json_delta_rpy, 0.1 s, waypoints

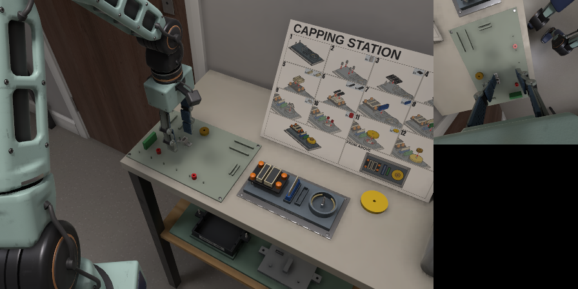R 466 -155 79, 0 -1 -100, -82 58 -1, 55. Base. Camera -205 -255 775, 67 1 -74, -5 -100 -6

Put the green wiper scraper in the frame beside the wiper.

{"arm": {"position": {"x": 21.8, "y": 40.8, "z": -0.1}, "rotation": {"roll": 0.1, "pitch": -0.1, "yaw": 0.3}}, "base": {"forward": -0.3, "left": -0.6, "turn_left": 0.1}}
